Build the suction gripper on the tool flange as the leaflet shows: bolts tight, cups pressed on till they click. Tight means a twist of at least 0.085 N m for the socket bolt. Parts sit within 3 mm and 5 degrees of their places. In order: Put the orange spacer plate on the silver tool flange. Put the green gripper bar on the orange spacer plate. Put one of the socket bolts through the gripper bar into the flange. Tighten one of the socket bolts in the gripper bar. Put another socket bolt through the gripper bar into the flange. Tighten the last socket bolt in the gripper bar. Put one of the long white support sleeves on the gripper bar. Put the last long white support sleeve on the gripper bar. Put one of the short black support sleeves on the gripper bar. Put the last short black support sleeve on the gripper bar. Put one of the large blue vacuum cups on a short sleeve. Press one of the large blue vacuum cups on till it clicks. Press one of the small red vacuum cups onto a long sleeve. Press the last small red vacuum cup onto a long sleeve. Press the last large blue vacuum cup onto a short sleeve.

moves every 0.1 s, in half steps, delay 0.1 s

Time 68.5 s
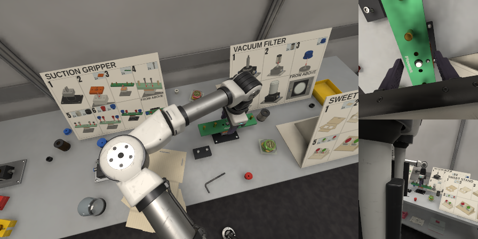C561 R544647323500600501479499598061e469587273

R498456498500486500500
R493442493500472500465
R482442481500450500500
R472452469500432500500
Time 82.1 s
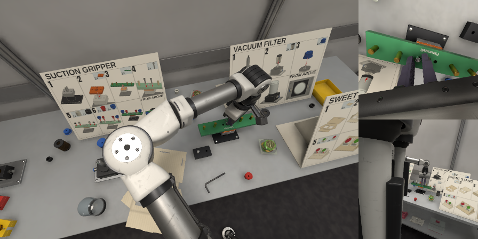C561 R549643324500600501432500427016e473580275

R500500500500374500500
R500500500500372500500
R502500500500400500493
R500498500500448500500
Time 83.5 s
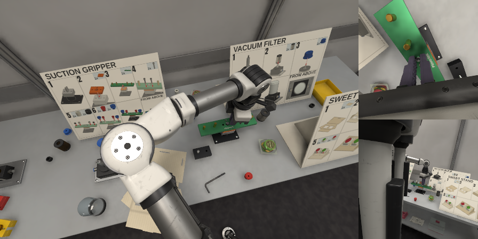C561 R549643324500600500483500402009e474576274

R500500498498628500500
R500500498498628500500
R500500498500626500500
R500500498500626500500
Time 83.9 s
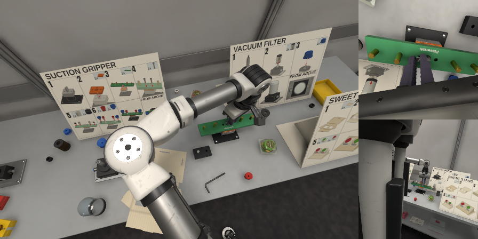C561 R549643324500600500412500452009e473581275

R500500498498626500500
R500500498498626500500
R500500498498626500500e496526503
R500500498498628500500
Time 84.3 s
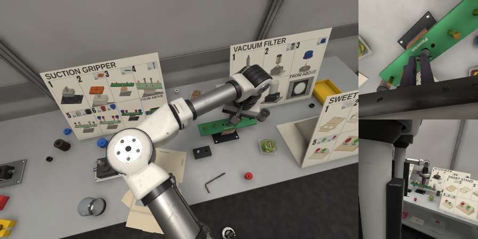C561 R549643324500600501408499538009e473585275

R500500498498628500500
R500500498498626500500
R500500498498626500500
R500500500498626498500
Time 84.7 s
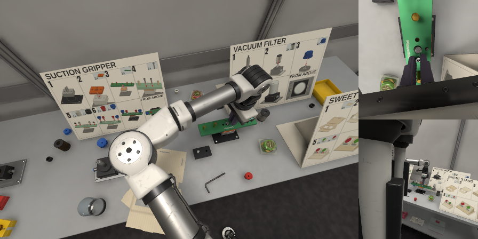C561 R549643324499600501483499599009e473589276

R502500500498628498500
R502500500500628498500
R502500498500626500500
R502500498498626500500e500516502
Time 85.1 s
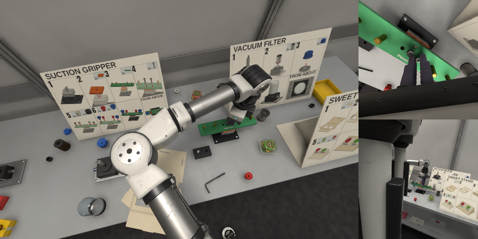C561 R549643324500600501558499581008e472591276

R502500498498628500500
R500500498498628500500
R500500498498626500500
R500500498498626500500
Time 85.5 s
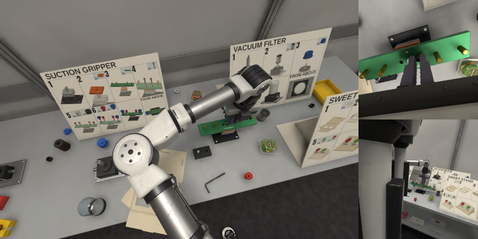C561 R549643324500600501600500505008e473594276

R500500498498626500500
R500500498500618500507
R500500498500578500500
hold
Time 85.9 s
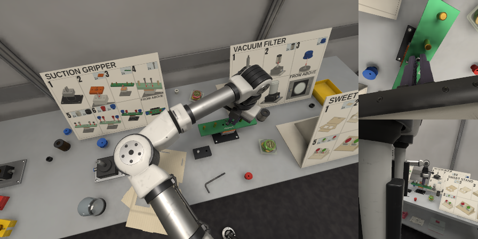C561 R549643324500600501570501429008e473595277

hold
hold
hold
R500500500500492500500
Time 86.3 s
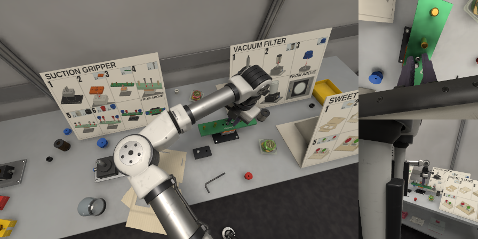C561 R549643324500600501566501425015e473595276

R500500500500452500500e500502500
R500500498500406500500
R500500498500382500500
R500500498500376500500
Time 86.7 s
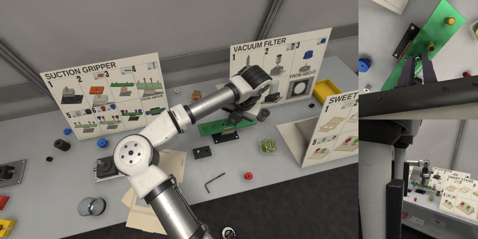C561 R549643324500600500591500460015e473595277

R502500498500376500500e500494500
R502500500500376500500
R504500499500376500500
R504500499500374500500
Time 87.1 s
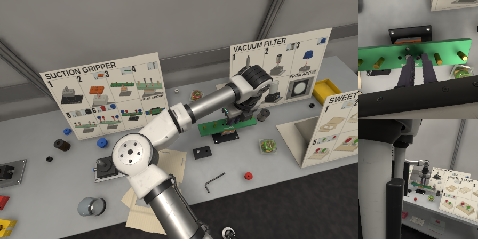C561 R549643324500600500590500544015e473593276

R504500501502376500500e502494502
R503500504502376500500
R503500504500376500500
R503500506500376500500
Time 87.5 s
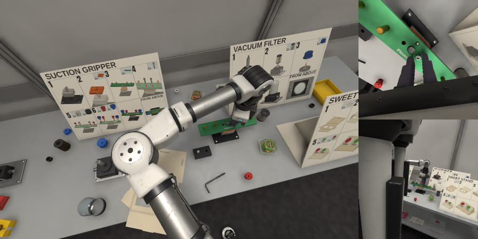C561 R550643324500600500523500597015e473591277

R501502506500376500500
R499504504500376500500
R497504505500376500500
R494504503502384502485
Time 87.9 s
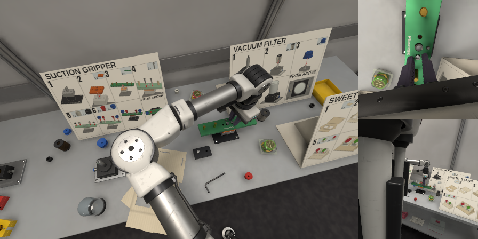C561 R550644325500600500439500580015e474589277

R496502503502428502500
R500500500500484500500
R502500498498550498500e500514502
R504500497500596500500
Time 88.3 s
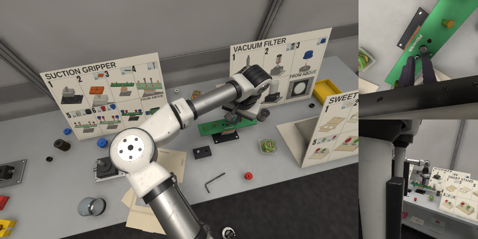C561 R550644325500600500415500552009e474587276

R503500495500618500500
R503500495500624500500
R501500494498624500500
R501500494498624500500
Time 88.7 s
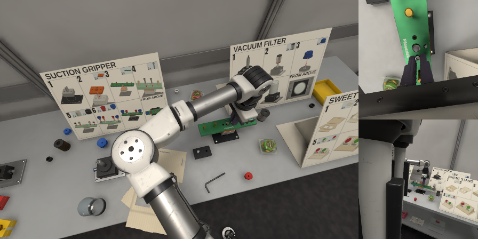C561 R550644325500600501481499598009e473589277

R499500494498624500500e498518500
R499500494498616500510
R499500496498572500506
R500500498498516500500
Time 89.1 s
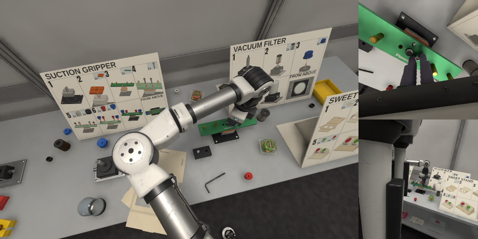C561 R550644324499600501559500580009e473592277

R502500500500450498500
R502500502500402500500
R501500506500380500500
R499500506500376500500
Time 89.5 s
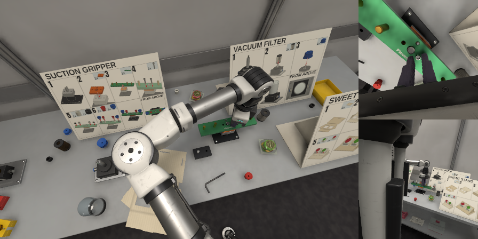C561 R550644324499600501511499599015e473591277

R499500506500376500500
R499500504500376500500e500490498
R497500505502376500500
R494500503502384500485
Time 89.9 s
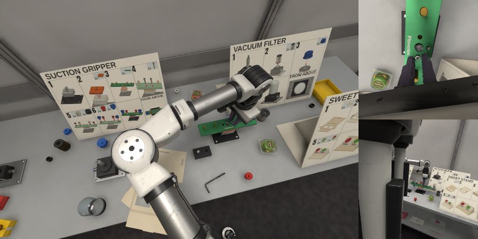C561 R550644325500600500439500579015e474589277

R496498503500428500500
R500500500500476500500
R502500500500502500500
R500500500500504500500
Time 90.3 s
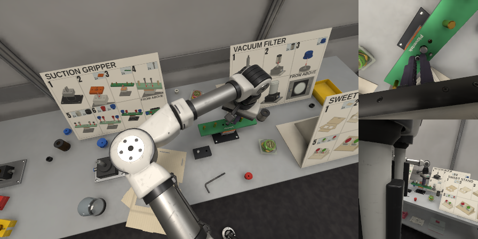C561 R550644325500600500412500547008e474587276

hold
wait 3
R502500498500548500500
R504500497500598500500
R503500495500622500500e501520504
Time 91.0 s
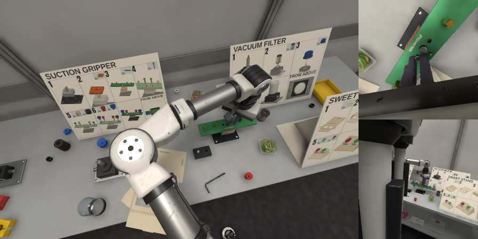C561 R550644325500600500418500558008e474587276

R503500495498624500500
R501500494498624500500
R501500494498624500500
R499500494500624500500
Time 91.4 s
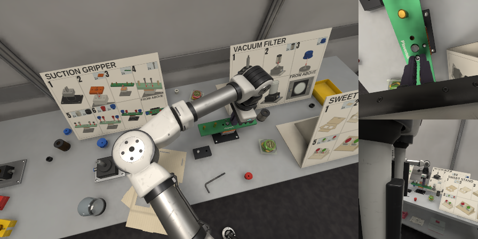C561 R550644324499600500492499600008e473590277

R499498494498614500510
R499498496498570500507
R500498498498516500500
R500500502500452500500
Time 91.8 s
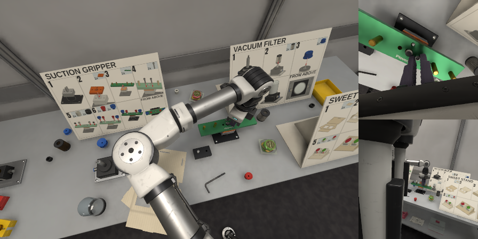C561 R550644323499600500561500579017e473592277

R501502504500404500500e502496502
R501500506500380500500
R501500504502376500500
R499500504502376500500
